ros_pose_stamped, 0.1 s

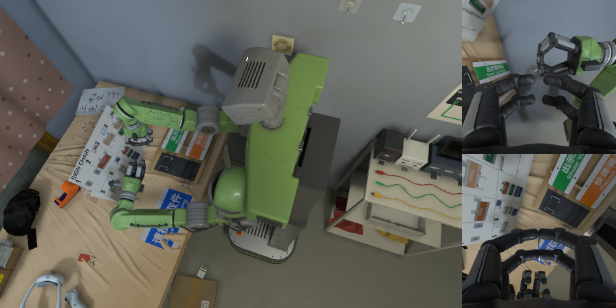R 602 10 330, 12 6 -99, -88 -45 -14, 0, tips 18 -7 130, 18 6 130, -18 7 129, -18 -7 129. L 561 99 340, 20 -98 -7, -24 -12 96, 11, tips 18 13 130, 18 -13 131, -18 -13 131, -18 13 131. Base. Camera -38 409 1416, 20 -38 -90, -94 -32 -7
right_pose: {position: {x: 0.6024, y: 0.0103, z: 0.3295}, orientation: {x: -0.850, y: 0.522, z: -0.038, w: 0.057}}
right_gripper: {position: 0.0000}
right_thumb: {thumb_x: 0.0184, thumb_y: -0.0072, thumb_z: 0.1298}
right_index: {index_x: 0.0184, index_y: 0.0061, index_z: 0.1296}
right_middle: {middle_x: -0.0184, middle_y: 0.0071, middle_z: 0.1291}
right_ring: {ring_x: -0.0184, ring_y: -0.0071, ring_z: 0.1291}
left_pose: {position: {x: 0.5610, y: 0.0994, z: 0.3397}, orientation: {x: 0.732, y: -0.021, z: 0.156, w: 0.663}}
left_gripper: {position: 0.0105}
left_thumb: {thumb_x: 0.0184, thumb_y: 0.0134, thumb_z: 0.1304}
left_index: {index_x: 0.0184, index_y: -0.0131, index_z: 0.1306}
left_middle: {middle_x: -0.0184, middle_y: -0.0131, middle_z: 0.1306}
left_ring: {ring_x: -0.0184, ring_y: 0.0128, ring_z: 0.1308}
base: {forward: 0.0000, left: 0.0000, turn_left: 0.000}

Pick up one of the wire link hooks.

right_pose: {position: {x: 0.6024, y: 0.0103, z: 0.3292}, orientation: {x: -0.850, y: 0.522, z: -0.038, w: 0.056}}
right_thumb: {thumb_x: 0.0184, thumb_y: -0.0062, thumb_z: 0.1294}
right_index: {index_x: 0.0184, index_y: 0.0043, index_z: 0.1286}
right_middle: {middle_x: -0.0184, middle_y: 0.0051, middle_z: 0.1291}
right_ring: {ring_x: -0.0184, ring_y: -0.0051, ring_z: 0.1291}
left_pose: {position: {x: 0.5615, y: 0.0994, z: 0.3399}, orientation: {x: 0.728, y: -0.060, z: 0.196, w: 0.654}}
left_gripper: {position: 0.0102}
left_index: {index_x: 0.0184, index_y: -0.0130, index_z: 0.1309}
left_middle: {middle_x: -0.0184, middle_y: -0.0130, middle_z: 0.1309}
left_ring: {ring_x: -0.0184, ring_y: 0.0130, ring_z: 0.1309}
base: {forward: 0.0000, left: 0.0001, turn_left: 0.000}
